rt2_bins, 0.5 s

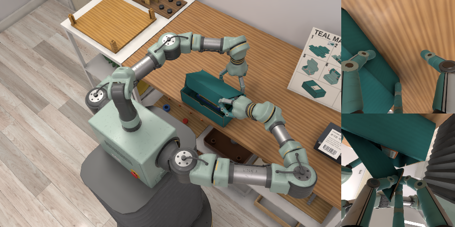R 404 -109 136, 1 88 -47, -99 9 13, 0, tips 0 -7 145, 4 6 146, -6 6 147. L 578 -54 62, 0 0 -100, 100 -2 0, 109, tips 0 63 147, 54 -32 146, -54 -31 147. Base. Camera -287 -612 1346, 35 44 -83, 66 -74 -12

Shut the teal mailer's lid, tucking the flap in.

0 127 128 127 126 125 130 228 128 128 128 128 128 128 128 128 128 128 128 128 128 128 128 53 128 128 128 128 128 128 128 128 128 128 128 128
